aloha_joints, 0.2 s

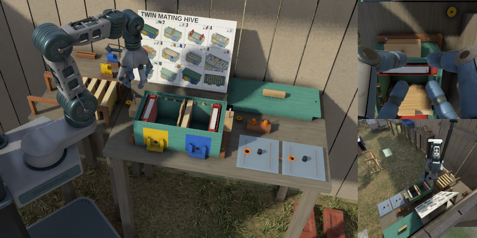R joints -3 2 -16 120 1 76 4, 477 10 234, 1 0 -100, 100 -8 1, 45, tips 0 -32 158, 32 0 158, 0 32 157, -32 0 157. Torso joints 575. Base. Camera -160 -1023 1223, 45 54 -70, 78 -62 2
[-0.052, 0.034, -0.278, 2.089, 0.020, 1.323, 0.078, 0.28, 0.000, -0.032, 0.158, 0.032, 0.000, 0.158, 0.000, 0.032, 0.157, -0.032, 0.000, 0.157, 0.575, 0.000, 0.000, 0.000]

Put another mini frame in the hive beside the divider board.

[-0.164, 0.027, -0.374, 2.204, 0.000, 1.312, 0.215, 0.28, 0.000, -0.032, 0.158, 0.032, 0.000, 0.157, 0.000, 0.032, 0.157, -0.032, 0.000, 0.157, 0.575, 0.000, 0.000, 0.000]
